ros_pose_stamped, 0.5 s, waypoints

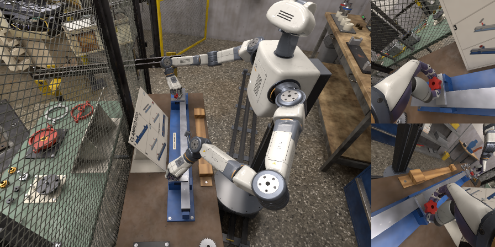R 510 -297 113, 0 0 -100, -50 86 0, 32, tips 15 22 124, 23 69 125, 6 70 125, -10 43 56, -22 42 51. L 510 301 112, 1 0 -100, -94 -34 0, 32, tips 15 -22 124, 23 -69 126, 6 -70 125, -10 -43 56, -22 -42 51. Base. Camera 485 804 985, -2 -69 -72, -100 2 1
right_pose: {position: {x: 0.5097, y: -0.2972, z: 0.1126}, orientation: {x: -0.261, y: 0.965, z: 0.000, w: 0.002}}
right_gripper: {position: 0.0324}
right_thumb: {thumb_x: 0.0149, thumb_y: 0.0220, thumb_z: 0.1242}
right_index: {index_x: 0.0232, index_y: 0.0693, index_z: 0.1250}
right_middle: {middle_x: 0.0065, middle_y: 0.0696, middle_z: 0.1248}
right_ring: {ring_x: -0.0099, ring_y: 0.0430, ring_z: 0.0556}
right_little: {little_x: -0.0218, little_y: 0.0417, little_z: 0.0509}
left_pose: {position: {x: 0.5101, y: 0.3009, z: 0.1124}, orientation: {x: -0.820, y: 0.573, z: -0.002, w: 0.001}}
left_gripper: {position: 0.0323}
left_thumb: {thumb_x: 0.0145, thumb_y: -0.0221, thumb_z: 0.1242}
left_index: {index_x: 0.0234, index_y: -0.0692, index_z: 0.1256}
left_middle: {middle_x: 0.0062, middle_y: -0.0697, middle_z: 0.1251}
left_ring: {ring_x: -0.0099, ring_y: -0.0429, ring_z: 0.0558}
left_little: {little_x: -0.0219, little_y: -0.0420, little_z: 0.0510}
base: {forward: 0.0000, left: 0.0000, turn_left: 0.000}

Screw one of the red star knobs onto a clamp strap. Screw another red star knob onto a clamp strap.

right_pose: {position: {x: 0.5089, y: -0.2951, z: 0.1113}, orientation: {x: -0.261, y: 0.965, z: 0.000, w: 0.001}}
right_gripper: {position: 0.0178}
right_thumb: {thumb_x: 0.0180, thumb_y: 0.0476, thumb_z: 0.1164}
right_index: {index_x: 0.0218, index_y: 0.0572, index_z: 0.1220}
right_middle: {middle_x: 0.0061, middle_y: 0.0586, middle_z: 0.1210}
right_ring: {ring_x: -0.0102, ring_y: 0.0422, ring_z: 0.0563}
right_little: {little_x: -0.0216, little_y: 0.0417, little_z: 0.0507}
left_pose: {position: {x: 0.5092, y: 0.3005, z: 0.1124}, orientation: {x: -0.819, y: 0.573, z: -0.002, w: 0.001}}
left_gripper: {position: 0.0174}
left_thumb: {thumb_x: 0.0158, thumb_y: -0.0472, thumb_z: 0.1171}
left_index: {index_x: 0.0218, index_y: -0.0541, index_z: 0.1215}
left_middle: {middle_x: 0.0057, middle_y: -0.0568, middle_z: 0.1203}
left_ring: {ring_x: -0.0100, ring_y: -0.0431, ring_z: 0.0555}
left_little: {little_x: -0.0216, little_y: -0.0420, little_z: 0.0510}
base: {forward: -0.0001, left: -0.0001, turn_left: 0.000}
